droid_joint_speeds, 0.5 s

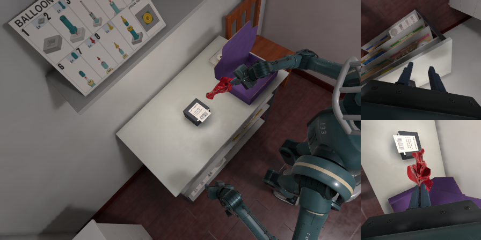R joints 64 22 -54 105 37 -98 -23, 554 -67 255, 61 8 -79, 79 -16 59, 2. L joints -35 55 34 128 58 -68 -34, 376 417 136, 57 -6 -82, 64 65 40, 40. Torso joints 382. Base. Camera 211 518 1247, 40 -24 -88, -78 -59 -20

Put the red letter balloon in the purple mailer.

[0.00, 0.00, 0.00, 0.00, 0.00, 0.00, 0.00, 0.95, 0.00, 0.00, 0.00, 0.00, 0.00, 0.00, 0.00, 0.64, 0.000, -0.005, -0.169, 0.046]
